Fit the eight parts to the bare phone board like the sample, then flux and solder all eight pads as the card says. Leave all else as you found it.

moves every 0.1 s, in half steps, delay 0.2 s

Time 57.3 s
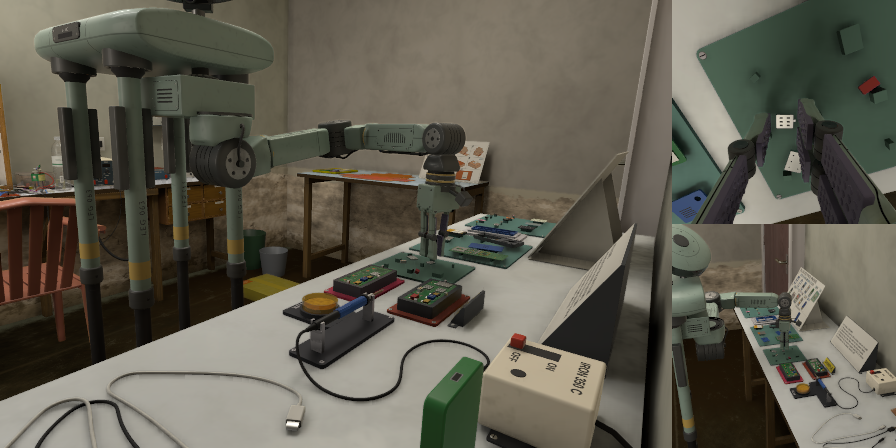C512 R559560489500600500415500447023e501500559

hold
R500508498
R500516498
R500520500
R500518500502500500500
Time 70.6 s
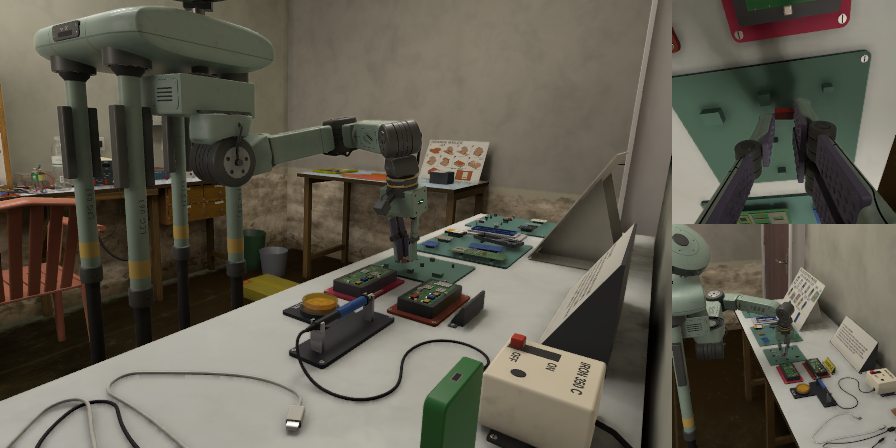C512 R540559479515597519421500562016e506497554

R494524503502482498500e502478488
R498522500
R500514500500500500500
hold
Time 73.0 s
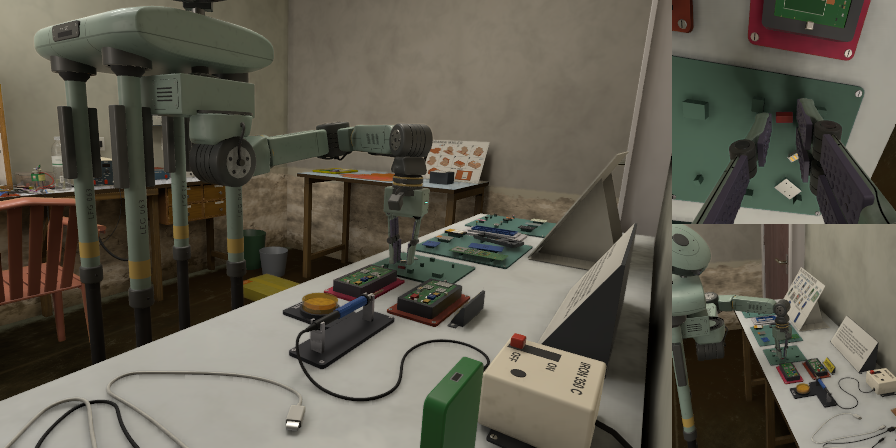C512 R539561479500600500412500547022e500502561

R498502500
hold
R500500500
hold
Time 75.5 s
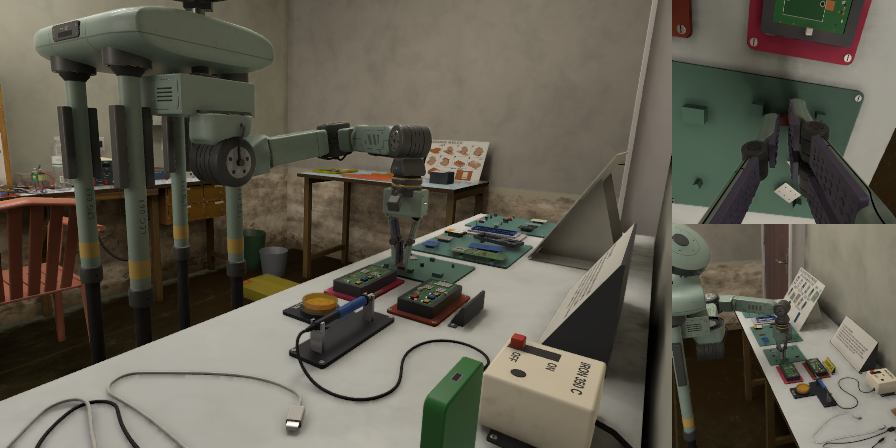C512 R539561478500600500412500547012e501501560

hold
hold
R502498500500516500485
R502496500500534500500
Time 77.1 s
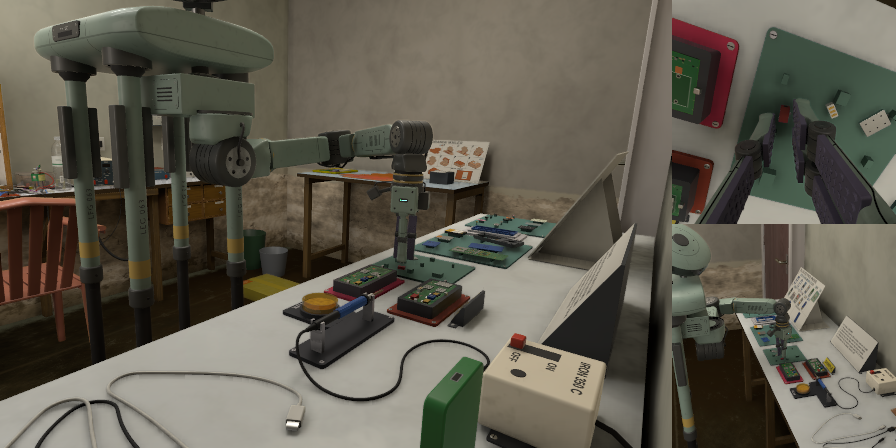C512 R539560479500600501541499591015e502507560

hold
hold
R500508500
R500516500
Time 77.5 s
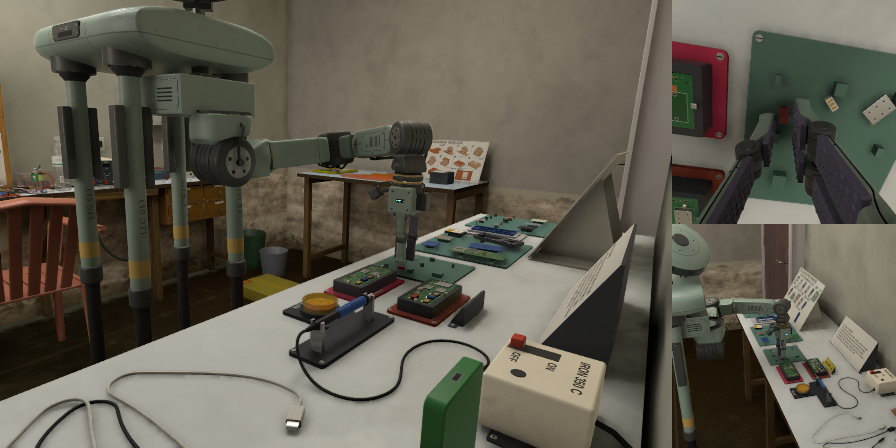C512 R539560479500600500547500588015e502508560

R500518500
R500514500500498500500
R500512500
R500508500
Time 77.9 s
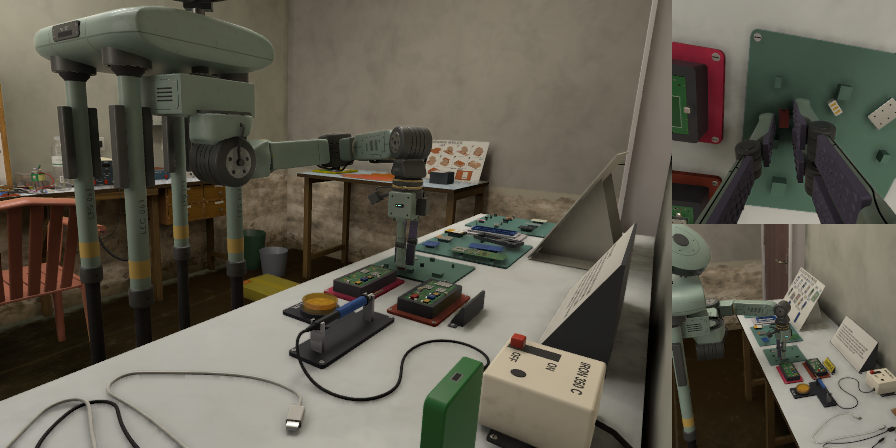C512 R539563479500600500547500588015e502509560

R500504500
hold
hold
R500500500500500500493
hold
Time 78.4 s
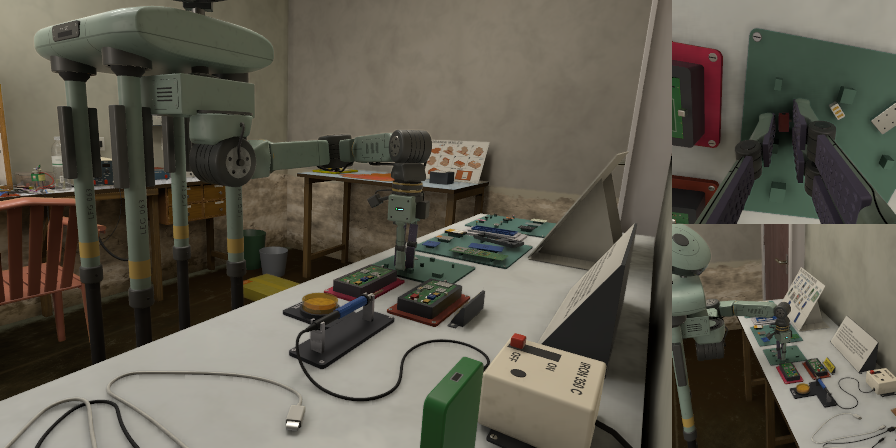C512 R539564479500600500546500589015e502510560

hold
hold
R500500498500500500497
hold
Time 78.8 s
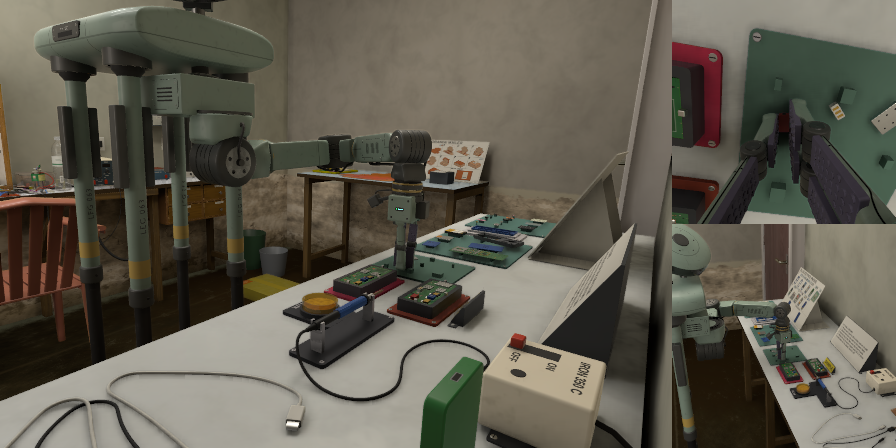C512 R539564479500600500546500589009e502510560

R502500500
hold
hold
R498488500
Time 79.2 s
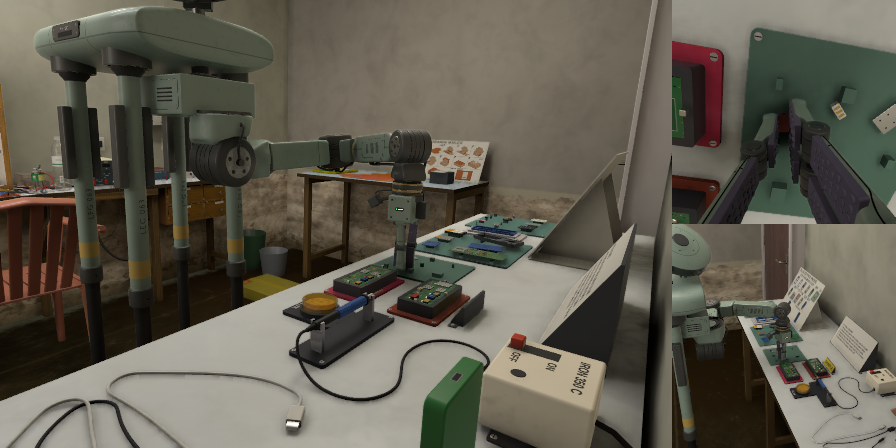C512 R539564478500600500546500589009e502510560

R495474497500498500500
R488460486500486500500
R475456474500468500500
R458466454500444500500
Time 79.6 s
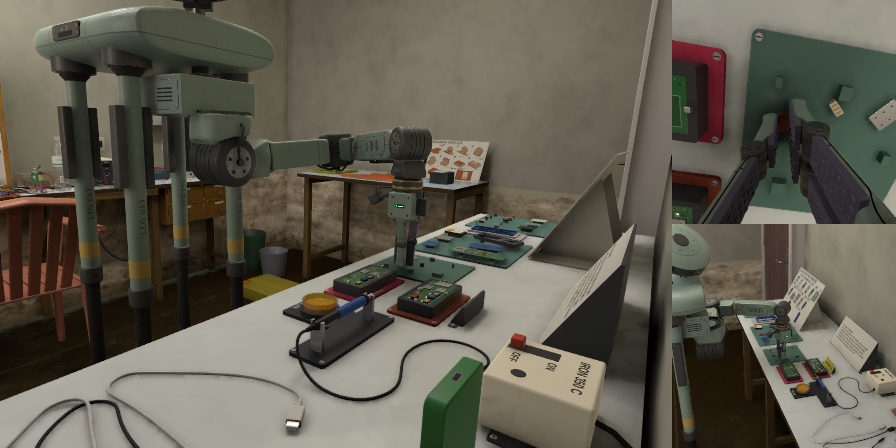C512 R539561478500600500545500589009e502507560

R443482436500426500500
R433494426500416500500
R429498422500410500500
R429500424500410500500
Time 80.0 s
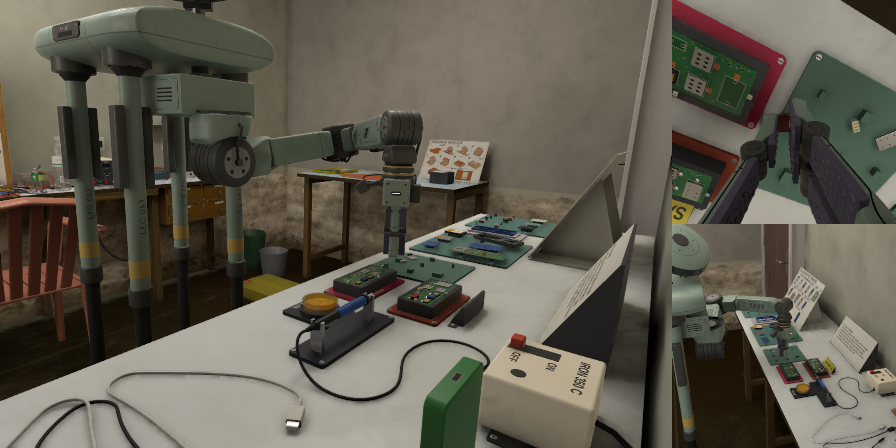C512 R531555469500600500512500599009e505502555

R431502424498410500500
R439502433498420500500
R446504442498430502500
R463510457498450502500
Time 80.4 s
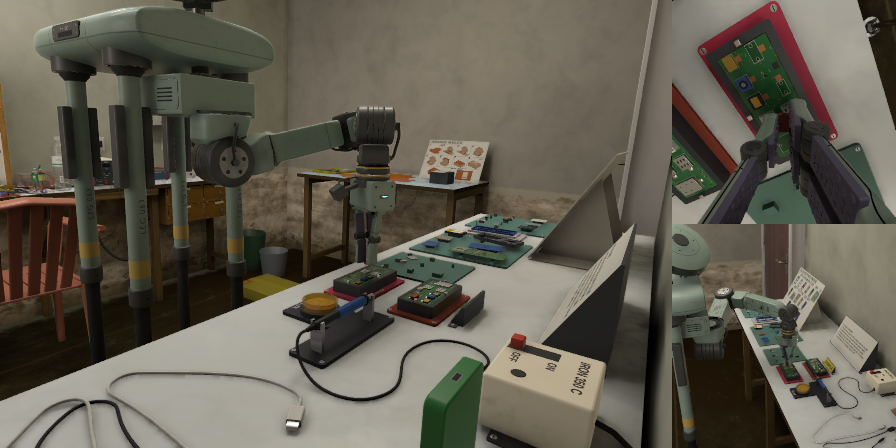C512 R517555453501600501450500587009e513494543

R478514475498470500500
R490510489500484500500
hold
R500500500
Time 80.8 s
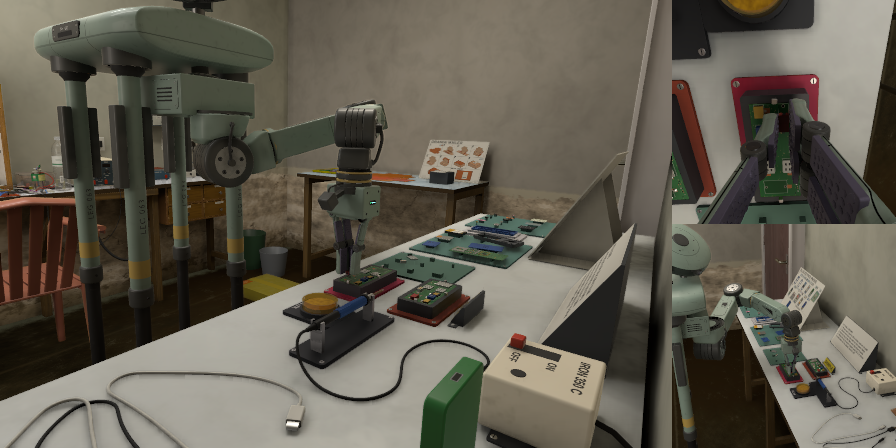C512 R508557443500600501421500561009e517489533

hold
hold
R502506500
R504510501
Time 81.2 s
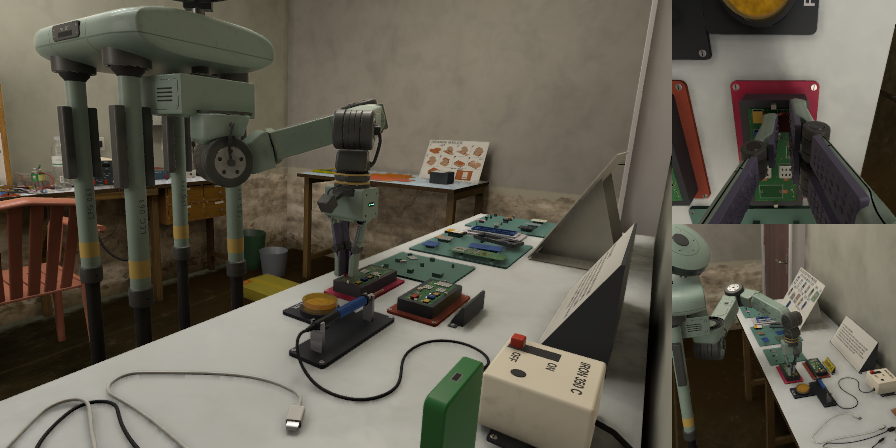C512 R508557443500600501420499560009e517489533

R502510502
R502508500
R500506500
hold
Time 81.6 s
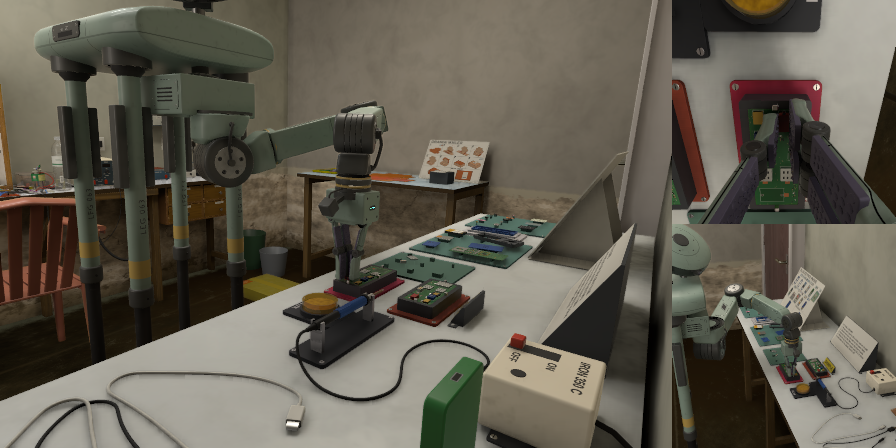C512 R509559444500600501420499560009e517490533

hold
R500502500500500500503
hold
hold
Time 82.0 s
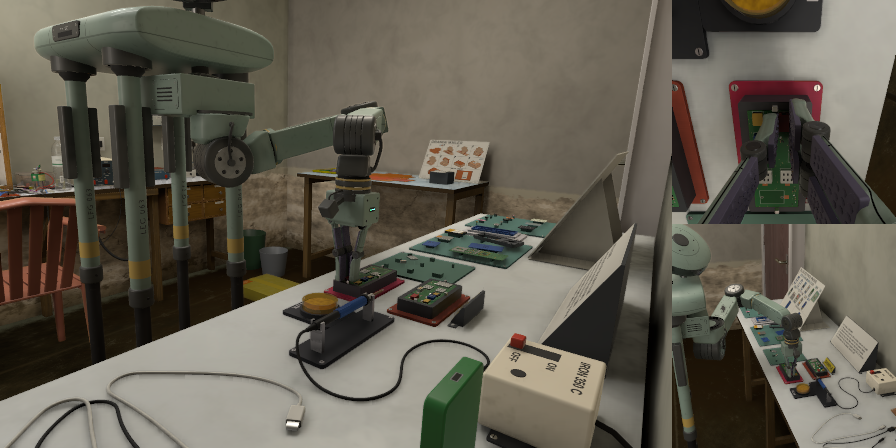C512 R509559443500600501420499560009e517490533

hold
R500492500
R500484500
hold
R500496502
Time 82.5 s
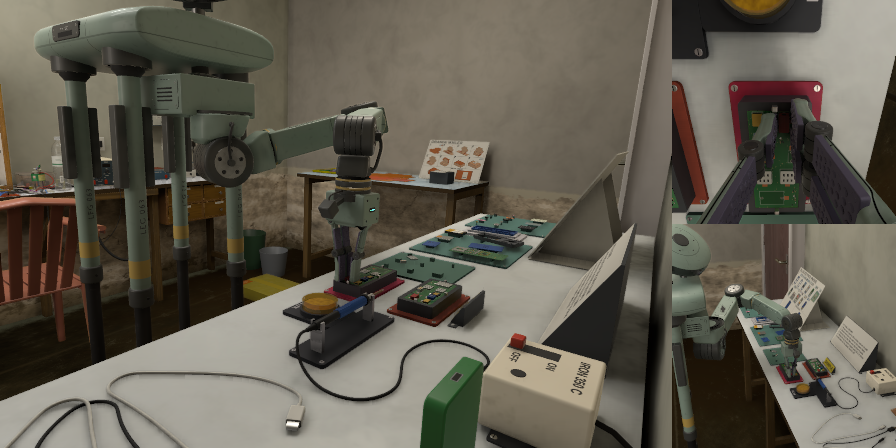C512 R509559443500600501420499560012e517490533

hold
R500500500500500500488
hold
hold
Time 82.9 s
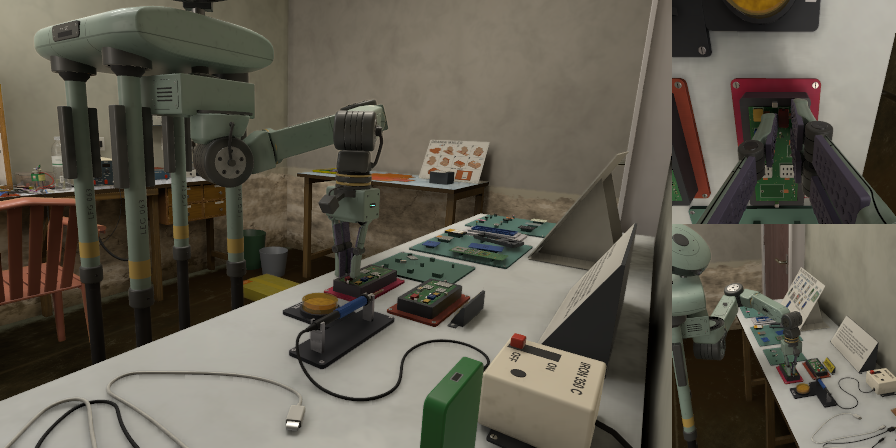C512 R509557444500600501420499560012e517489533

hold
hold
hold
R500502500
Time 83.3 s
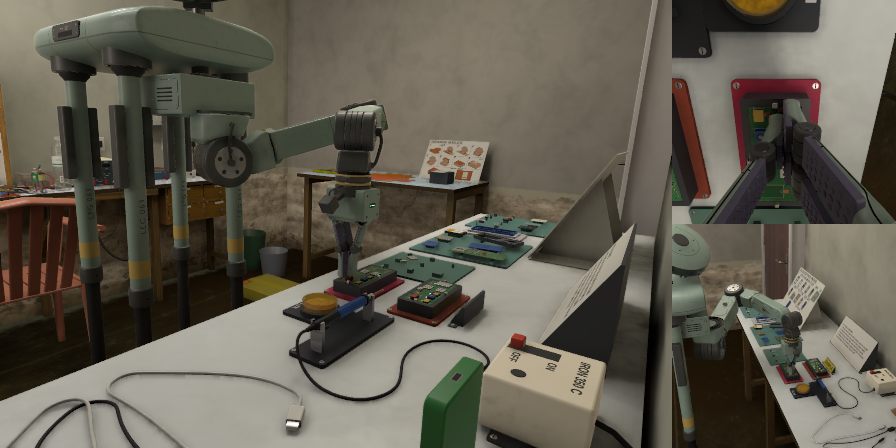C512 R509557444500600501420499560000e517489533

R500506500
R500510500
R502516500
R502520500
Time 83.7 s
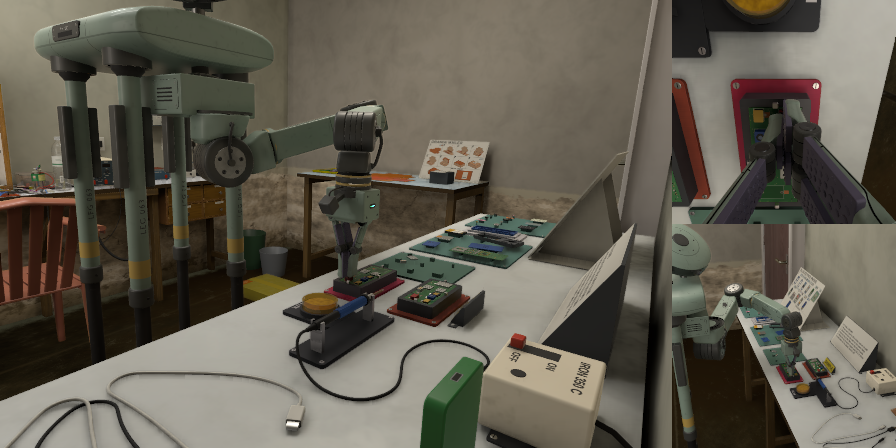C512 R509558444500600501420499560000e517489533

R502530500
R504536499500500500500
R504538499
R504534499
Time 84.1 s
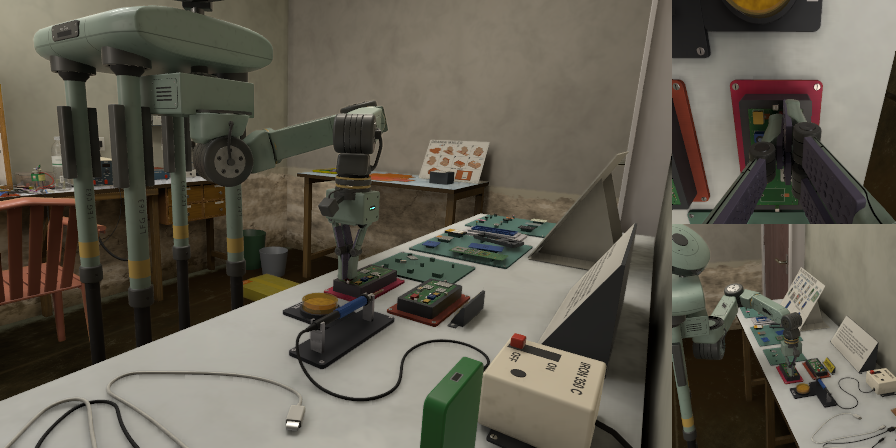C512 R509559444500600500420500560000e517490533

R502526500
R502516500
R500508502
R500502502
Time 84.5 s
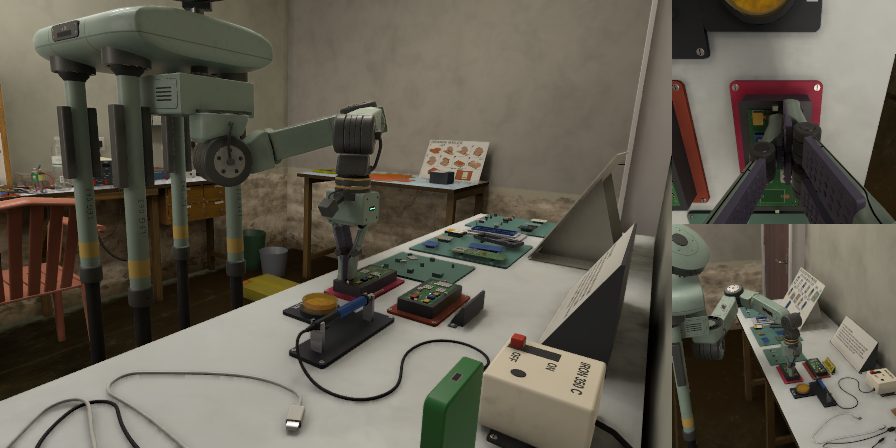C512 R509559444500600500420500560000e517490533

hold
hold
R500500500500500500519
R502494502
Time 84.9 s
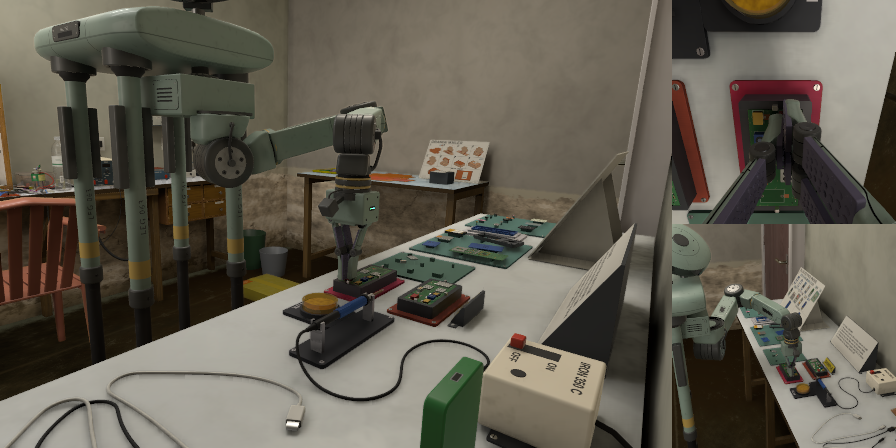C512 R509559444500600500420500560000e517490533

R505486507500498500500
R510478515500492500500
R525476532500484500500
R540480550500474500500
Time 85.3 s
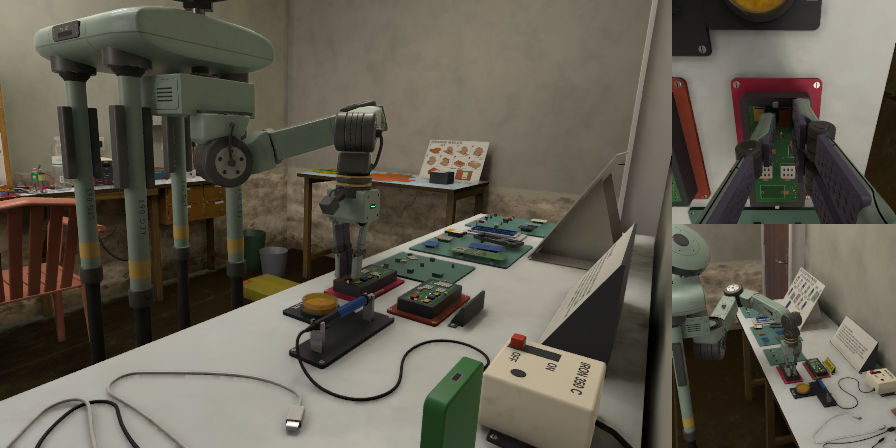C512 R509557444500600500420500560019e517489534

R551488567500466500500
R559496576502462500500
R564500581502460500500
R562500583500460500500
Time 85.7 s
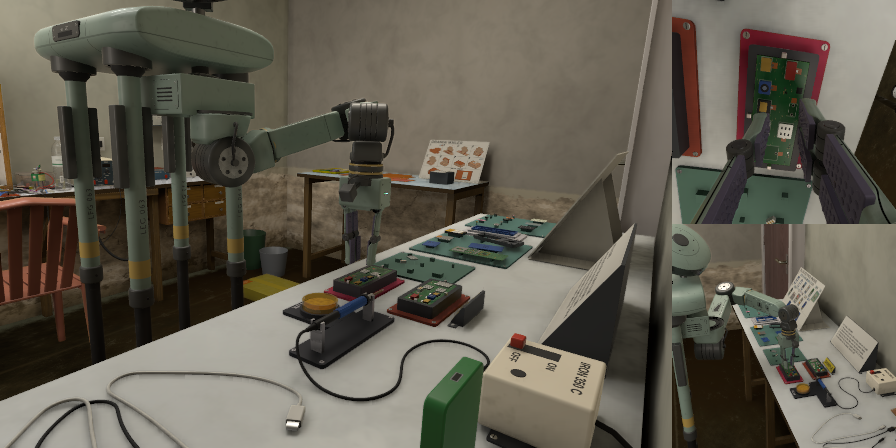C512 R516553454500600500411500546025e510488544

R562500583500458500500
R561500579500460500500
R563500579502460500500
R561500579502460500500
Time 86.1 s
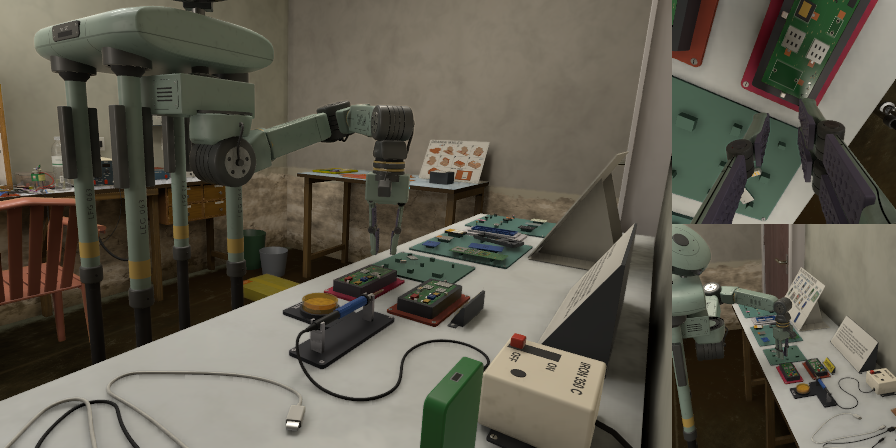C512 R529553471500600500402500518025e500489557

R559504578502462498500
R554508570500466498500
R543516556500472498500
R531524542502478500500
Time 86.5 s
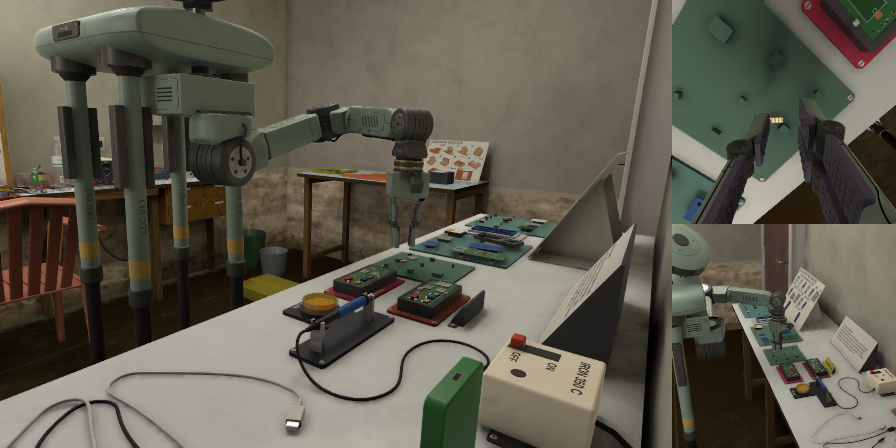C512 R541553488499600500401500489025e493489564

R520528525502486500500
R510526513
R503518504
hold
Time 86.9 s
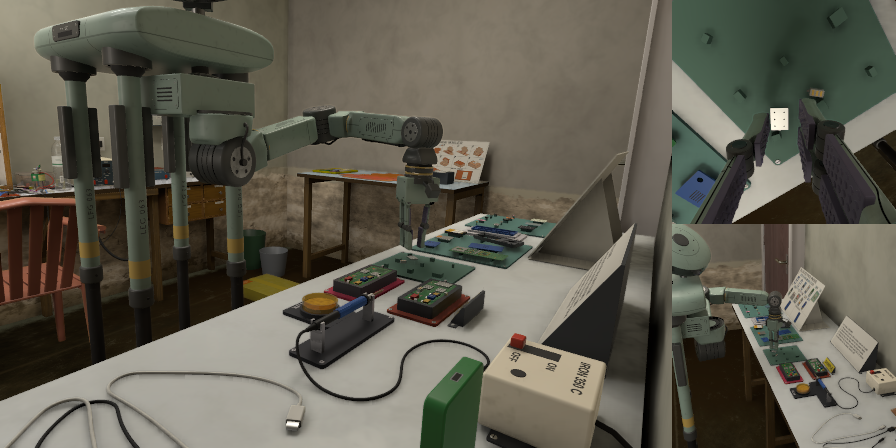C512 R549558497500600500404500473025e491492566

R500500500
hold
hold
hold
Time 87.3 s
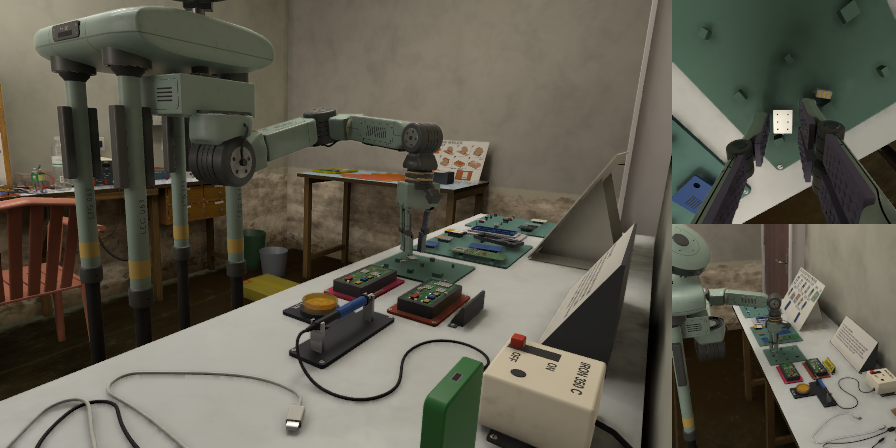C512 R549560498500600500404500473025e491493567

R500508500
R500516500
R502520498
R502516498
R500512500
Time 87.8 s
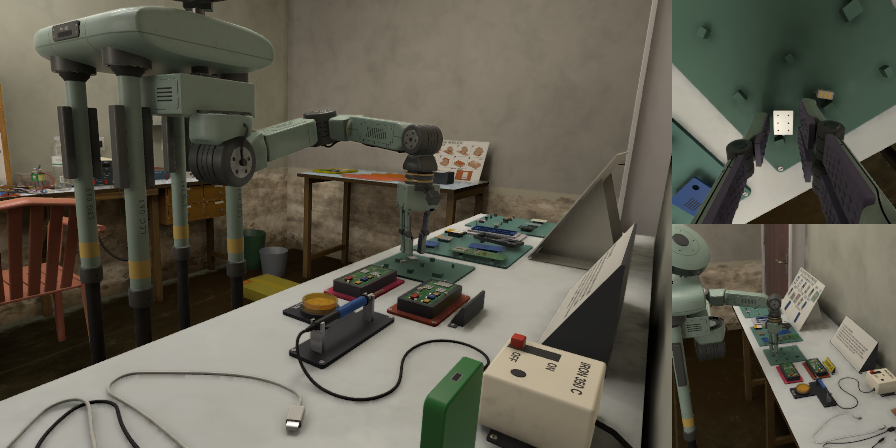C512 R549561498500600500404500473025e491493567

R498508500
hold
R500502500
hold
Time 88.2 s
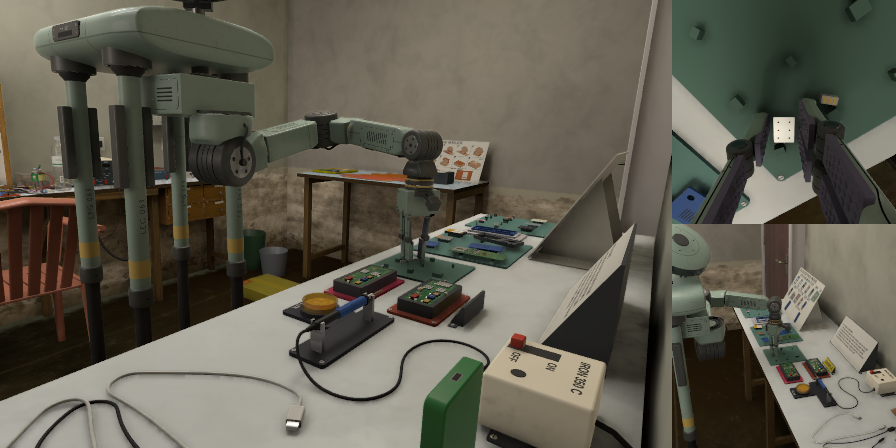C512 R549564498500600500404500473025e491495567

R500502500500498500490
R500500500
R500500500500500500500
hold
hold
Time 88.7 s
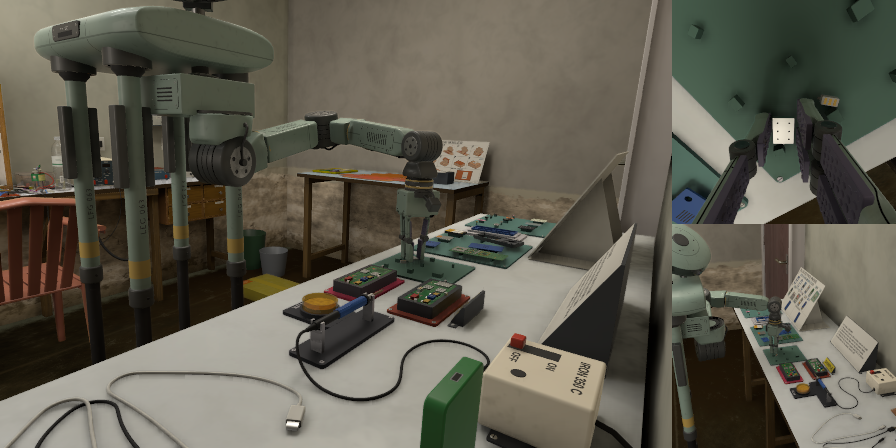C512 R549564498500600500404500472019e491495567

R500500500500500500495
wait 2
R500488500
R500476498
R492464489500494500500
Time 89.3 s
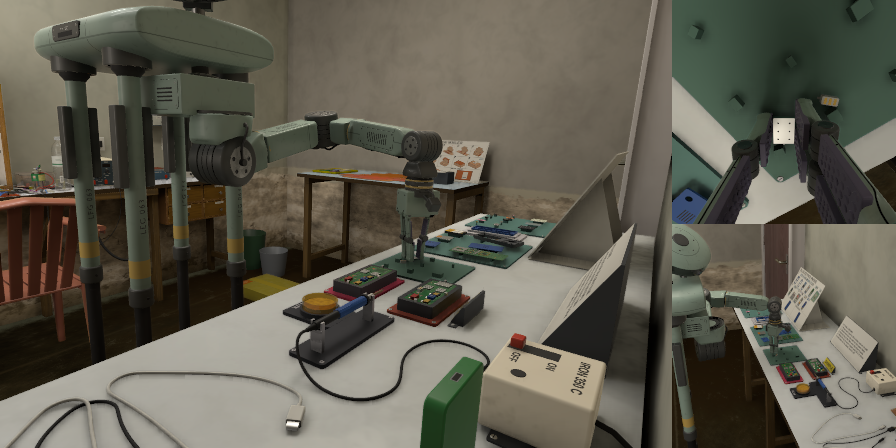C512 R549564498500600500404500472019e491495567

R484458476500488500500
R472464454500478500500
R461478433500468500500
R455490420500462500500
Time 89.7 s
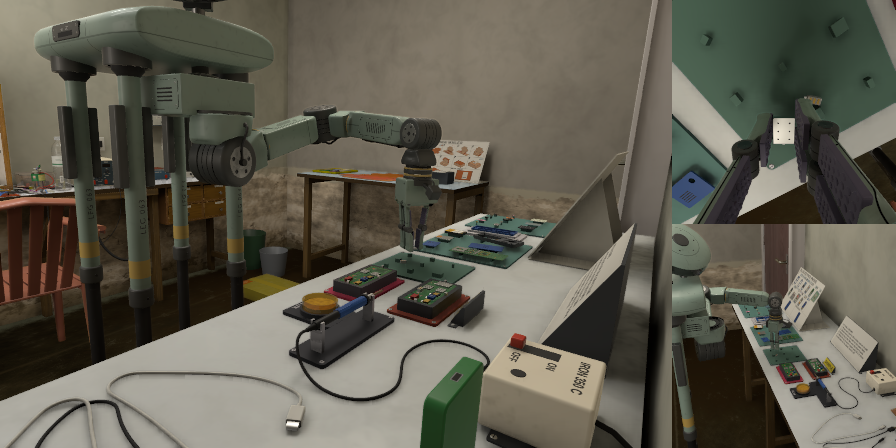C512 R547556494500600500406500466019e491491566

R450498417500460500500
R448500413500458500500e538488457
R448502413498458500500e546514458
R453502422498462500500e544516458
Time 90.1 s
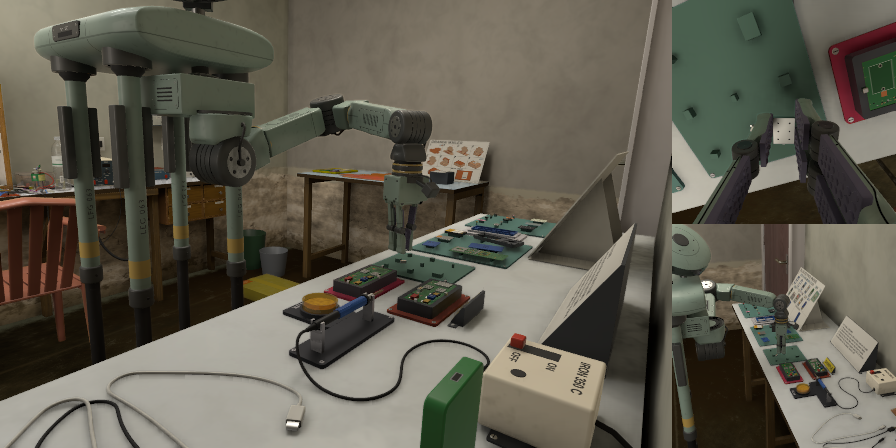C512 R537554477500600501419501442019e496485559

R461504433498468500500
R470510452500476502500
R481514469500484502500
R492510485498492500500
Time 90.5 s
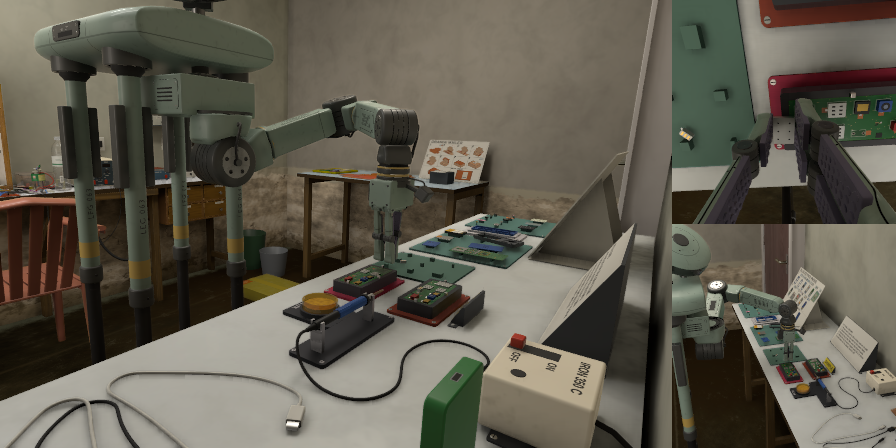C512 R528555462500600501436501423019e505485550

hold
hold
hold
hold
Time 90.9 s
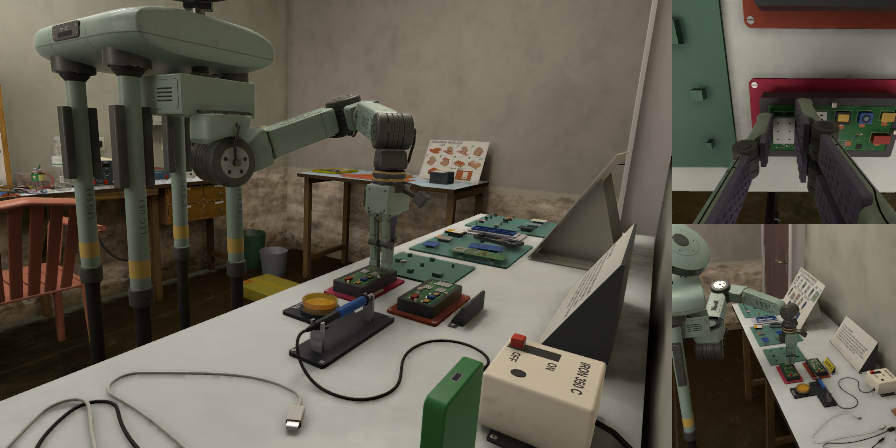C512 R527557459500600500440500420019e507485547

R500506500
R500510500
R500512498
R500508498
R500506500
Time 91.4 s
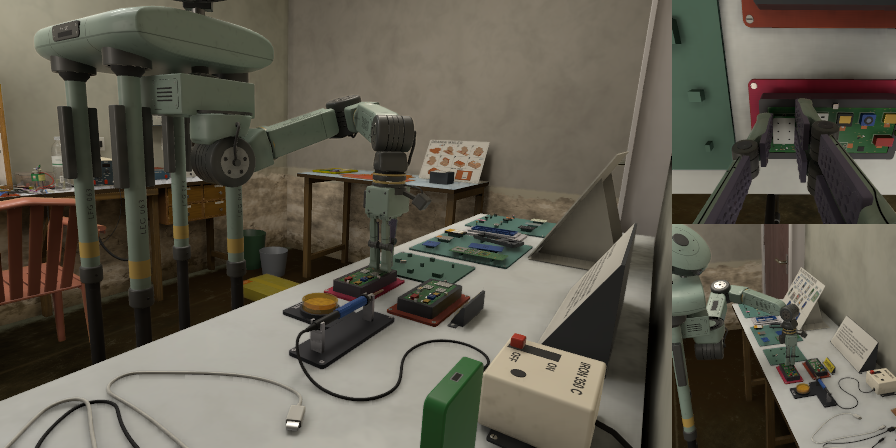C512 R527558459500600500440500420019e508486547

hold
hold
R500500500500502500510
R500500500500502500503
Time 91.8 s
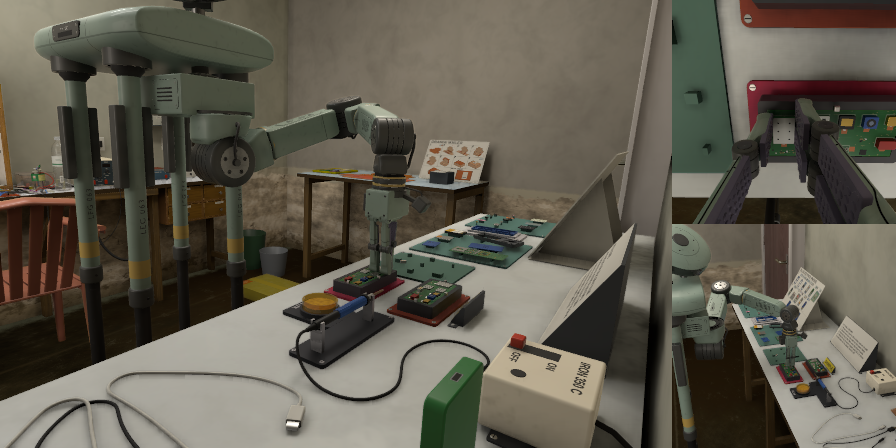C512 R527559459500600500440500420019e508486547

hold
hold
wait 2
R500494500
R498488500
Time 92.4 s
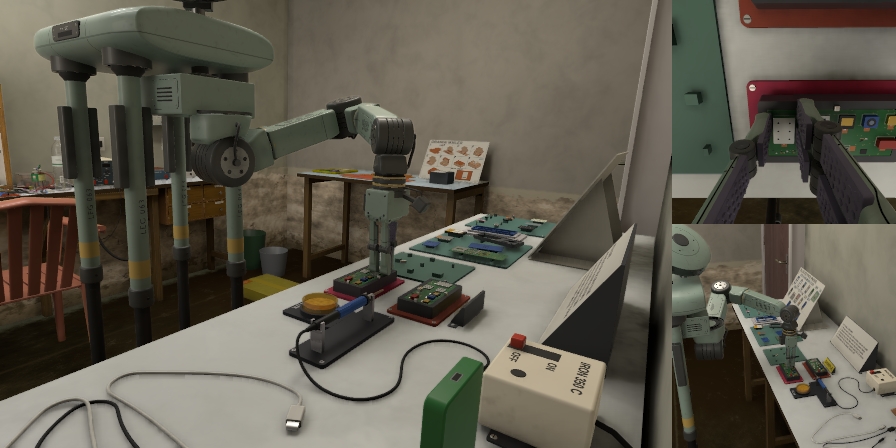C512 R527559459500600500439500421022e508486547

R493490505
R489496508
R491500506
hold
